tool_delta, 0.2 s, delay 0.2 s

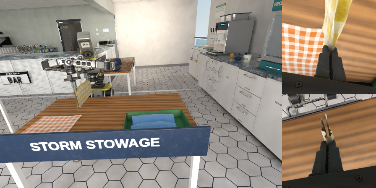R -536 376 1376, 10 99 0, 99 -10 -1, 2. L -540 376 1096, 10 97 -21, 99 -11 -2, 2. Base. Camera 1377, -2 38 93, 100 6 0

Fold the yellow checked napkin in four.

R502564509486500500498 L504564509487500503498 B500500500
